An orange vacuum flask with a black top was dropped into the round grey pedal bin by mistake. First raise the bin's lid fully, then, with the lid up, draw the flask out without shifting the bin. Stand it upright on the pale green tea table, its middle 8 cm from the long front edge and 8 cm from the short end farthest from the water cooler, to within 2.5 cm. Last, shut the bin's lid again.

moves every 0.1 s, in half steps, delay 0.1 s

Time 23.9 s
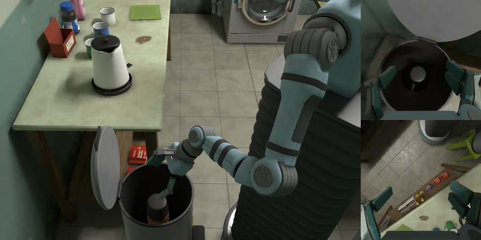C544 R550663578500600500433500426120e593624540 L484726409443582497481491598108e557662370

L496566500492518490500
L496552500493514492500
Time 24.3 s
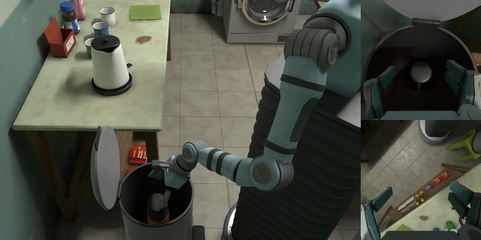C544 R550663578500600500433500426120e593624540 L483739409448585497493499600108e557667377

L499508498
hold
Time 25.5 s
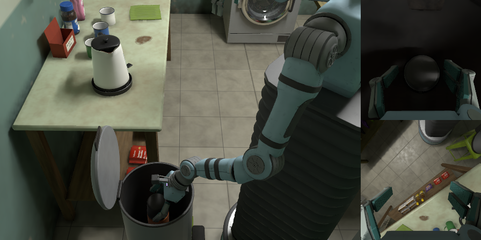C544 R550663578500600500433500426120e593624540 L483759409449586498496500600100e556673390

L502512499500500500460
L500508500500500500463
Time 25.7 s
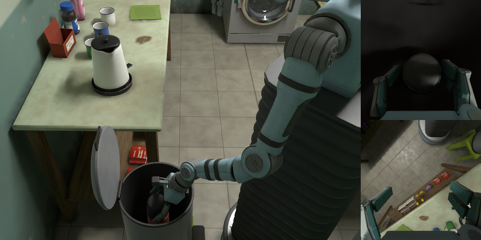C544 R550663578500600500433500426120e593624540 L483760409448586498496500600077e556673391

hold
hold
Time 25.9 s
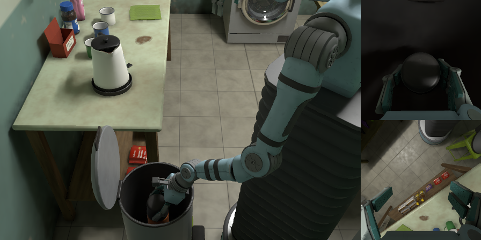C544 R551663578500600500433500426120e593624540 L483760409449586498496500600073e555673392

hold
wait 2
L499492498
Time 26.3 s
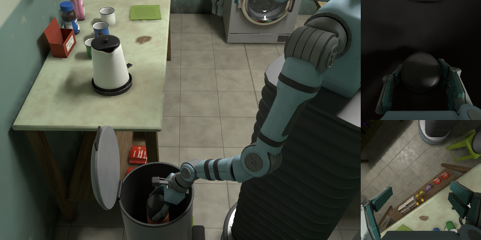C544 R551663578500600500433500426120e593624540 L483760409449586498496500600072e555673392

L499478498
L498454501
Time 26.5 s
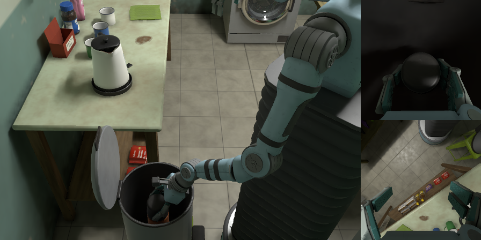C544 R550663578500600500433500426120e593624540 L483758409449586498496500600072e556673390

L500430500
L500410500
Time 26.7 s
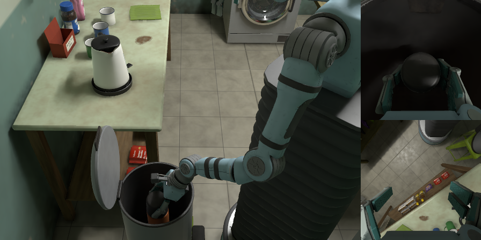C544 R550663578500600500433500426120e593624540 L483751409450586497495500600072e557671384

L497396503501504502500
L493396509500508500500
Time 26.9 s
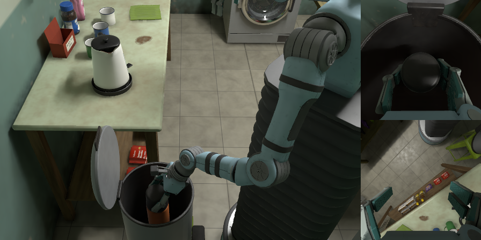C544 R550663578500600500433500426120e593624540 L483740409450587498496500600072e556667377

L491396514498514501500
L486398520497522499500
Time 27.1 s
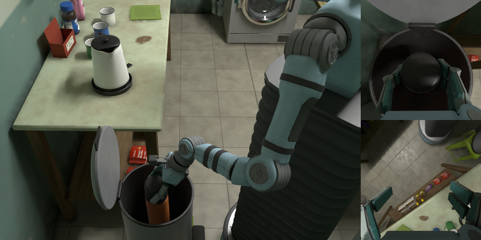C544 R550663578500600500433500426120e593624540 L483728411451587500501501600072e553661371

L484400525497528497500
L486402529496532495500
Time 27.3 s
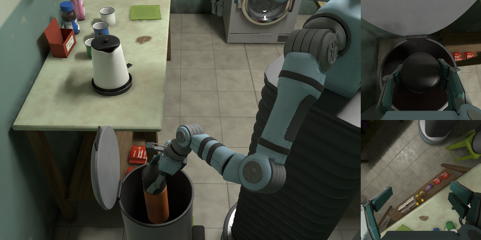C544 R550663578500600500433500426120e593624540 L481717413453588504512502599072e546654366

L485402534496536495500
L483404534496536495500
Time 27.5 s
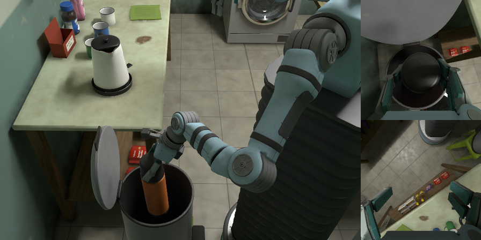C544 R550663578500600500433500426120e593624540 L480707417457590509525503597072e538645363

L484404532494534496500
L483400532494536496500
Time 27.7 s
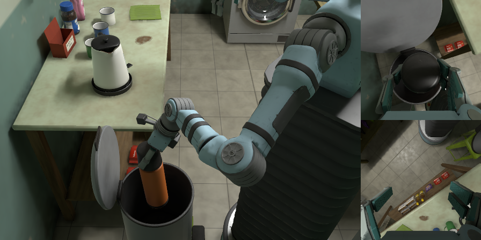C544 R550663578500600500433500426120e593624540 L478699420460591512535503594072e535640362

L483404534496534495500
L481406546497530497500
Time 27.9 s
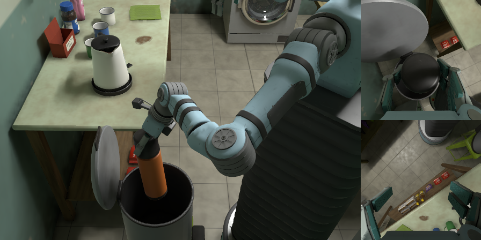C544 R550663578500600500433500426120e593624540 L477688423464592515547504588072e528631362

L482416558500526500500
L481434578504516505500
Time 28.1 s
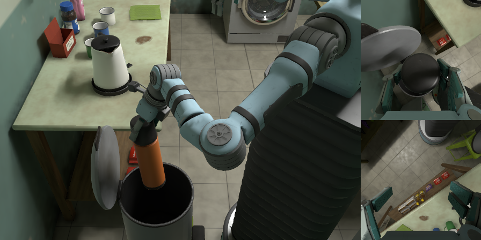C544 R550663578500600500433500426120e593624540 L475677430469593517558504581073e524634369

L481454595507506508500
L484474609511496511500
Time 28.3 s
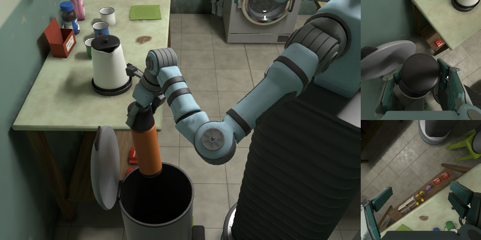C544 R550663577500600500433500426120e593625540 L473672439467592519560505580072e521646384

L486490613513488510500
L489494611514484509500
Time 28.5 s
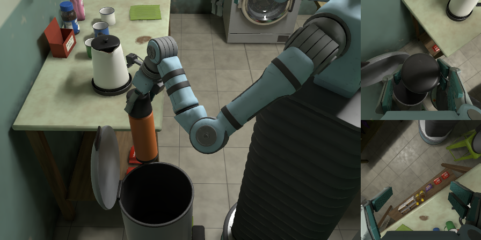C544 R550663578500600500433500426120e593625540 L471671451463590521557505582072e522654400

L491494609515484511500
L492496606513484512500
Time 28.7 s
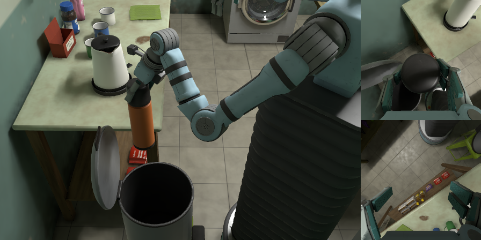C544 R550663578500600500433500426120e593624540 L469671463457588522551503586072e525659415

L492498606513484510500
L492496606514484509500
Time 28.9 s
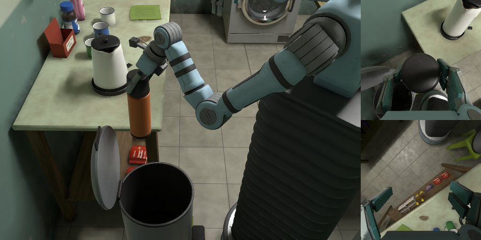C544 R550663578500600500433500426120e593624540 L468671474453585522545502589072e529661429

L492496606514484509500
L492502602512488508500
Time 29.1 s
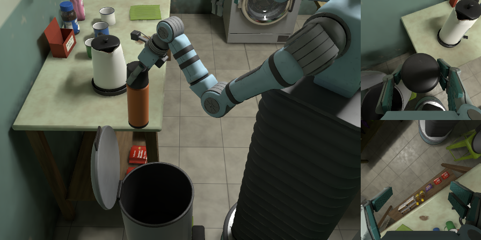C544 R550663578500600500433500426120e593624540 L467672486448582523539500592072e533660440

L491508593508492505500
L492516578504498499500
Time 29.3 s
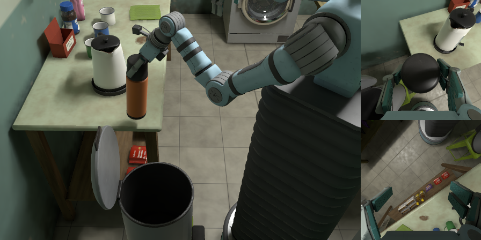C544 R550663578500600500433500426120e593624540 L466673494446581523536499593072e535658445

L492526567498502494500
L492532552497506493500
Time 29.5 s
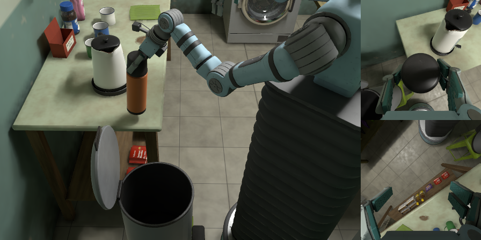C544 R550663578500600500433500426120e593625540 L464677504447582521536499593072e535652454

L495528536497508493500
L497520525497508493500
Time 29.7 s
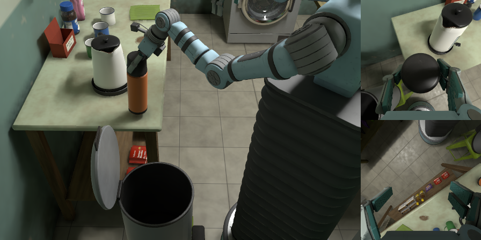C544 R550663578500600500433500426120e593625540 L464680507450584521538499593072e535651455

L499510515496506495500
L502504506
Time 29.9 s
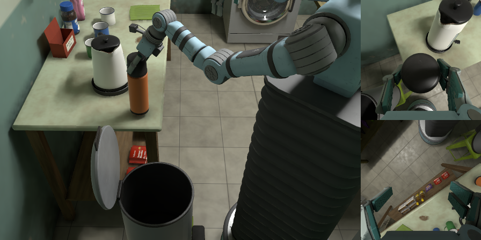C544 R550663578500600500433500425120e593624540 L463683510453586520540500591072e532646457

hold
L502496499
